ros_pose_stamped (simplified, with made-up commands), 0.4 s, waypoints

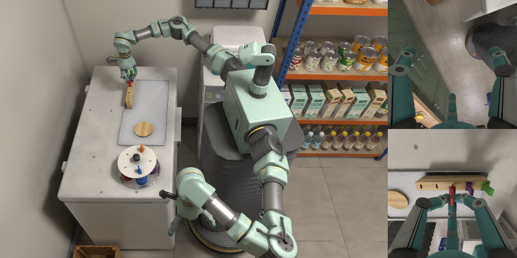R 510 -521 145, 0 0 -100, -67 -74 0, 4, tips 0 -11 146, 8 5 146, -8 5 146. L 359 360 289, 0 0 -100, 0 -100 0, 142, tips 0 82 147, 71 -41 147, -71 -41 147. Base. Camera 455 731 1275, -15 -59 -79, -98 21 3
right_pose: {position: {x: 0.5103, y: -0.5210, z: 0.1453}, orientation: {x: -0.933, y: 0.360, z: 0.000, w: 0.001}}
right_gripper: {position: 0.0038}
right_thumb: {thumb_x: 0.0000, thumb_y: -0.0106, thumb_z: 0.1459}
right_index: {index_x: 0.0085, index_y: 0.0051, index_z: 0.1462}
right_middle: {middle_x: -0.0080, middle_y: 0.0046, middle_z: 0.1458}
left_pose: {position: {x: 0.3592, y: 0.3605, z: 0.2895}, orientation: {x: -1.000, y: 0.000, z: 0.001, w: 0.001}}
left_gripper: {position: 0.1421}
left_thumb: {thumb_x: 0.0000, thumb_y: 0.0820, thumb_z: 0.1466}
left_index: {index_x: 0.0711, index_y: -0.0410, index_z: 0.1465}
left_middle: {middle_x: -0.0711, middle_y: -0.0410, middle_z: 0.1465}
base: {forward: 0.0000, left: 0.0000, turn_left: 0.000}

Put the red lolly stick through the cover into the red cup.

right_pose: {position: {x: 0.5177, y: -0.4565, z: 0.1966}, orientation: {x: -0.936, y: 0.352, z: 0.000, w: 0.002}}
right_gripper: {position: 0.0000}
right_thumb: {thumb_x: 0.0000, thumb_y: -0.0004, thumb_z: 0.1401}
right_index: {index_x: -0.0045, index_y: -0.0028, index_z: 0.1374}
right_middle: {middle_x: 0.0038, middle_y: -0.0021, middle_z: 0.1382}
left_pose: {position: {x: 0.3590, y: 0.3605, z: 0.2896}, orientation: {x: -1.000, y: 0.000, z: 0.001, w: 0.000}}
base: {forward: 0.0001, left: 0.0000, turn_left: 0.000}
